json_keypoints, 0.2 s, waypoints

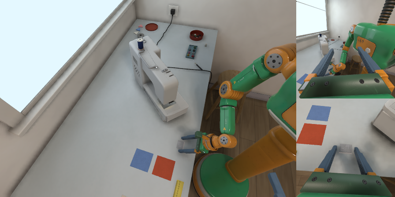R 325 -199 15, 51 -45 -73, -67 -74 -2, 58. L 282 65 453, -44 -89 -9, -88 42 20, 80. Camera 558 3 810, -19 -55 -81, -92 40 -5
{"right": {"points": [262.9, -145.9, 103.2, 350.8, -170.7, 16.2, 298.3, -228.2, 14.4]}, "left": {"points": [335.0, 172.2, 463.2, 237.7, 86.1, 463.0, 326.2, 44.2, 442.6]}}

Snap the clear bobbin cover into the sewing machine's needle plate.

{"right": {"points": [262.6, -146.0, 103.3, 347.7, -173.7, 16.2, 300.5, -225.3, 14.6]}, "left": {"points": [334.7, 172.4, 463.4, 237.4, 86.2, 463.0, 325.9, 44.3, 442.7]}}
